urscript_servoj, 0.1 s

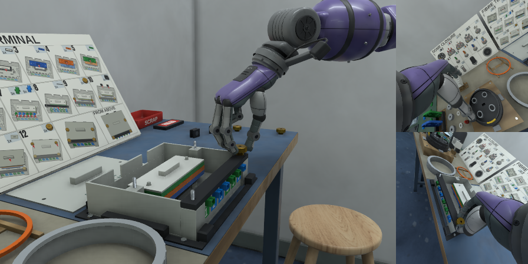R joints 15 53 -32 125 42 -54 3, 335 -156 70, -1 0 -100, 72 69 -1, 15, tips 15 32 124, 23 62 125, 6 62 124, -10 43 56. L joints 64 91 -57 125 62 -54 43, 411 353 255, 0 0 -100, -100 0 0, 96, tips 15 12 123, 21 -106 124, 4 -106 125, -13 -107 122. Torso joints 510. Base. Camera 156 400 245, 41 -88 -25, -91 -42 -1
servoj([0.2679, 0.9230, -0.5573, 2.1844, 0.7302, -0.9492, 0.0523]) # right
rq_move(214) # right
set_thumb([0.015, 0.032, 0.124]) # right
set_index([0.023, 0.062, 0.125]) # right
set_middle([0.006, 0.062, 0.124]) # right
set_ring([-0.010, 0.043, 0.056]) # right
servoj([1.1210, 1.5877, -0.9957, 2.1789, 1.0801, -0.9511, 0.7567]) # left
rq_move(0) # left
set_thumb([0.015, 0.012, 0.123]) # left
set_index([0.021, -0.106, 0.124]) # left
set_middle([0.004, -0.106, 0.125]) # left
set_ring([-0.013, -0.107, 0.122]) # left
set_torso([0.510])
set_base([0.000, 0.000, 0.0000])

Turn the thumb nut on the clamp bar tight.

servoj([0.1095, 0.6831, -0.4536, 2.2863, 0.2142, -1.2166, 0.5409]) # right
rq_move(254) # right
set_thumb([0.016, 0.043, 0.121]) # right
set_index([0.022, 0.058, 0.124]) # right
set_middle([0.006, 0.058, 0.123]) # right
set_ring([-0.010, 0.042, 0.056]) # right
servoj([1.1206, 1.5858, -0.9960, 2.1762, 1.0797, -0.9517, 0.7551]) # left
set_base([0.000, 0.000, -0.0001])
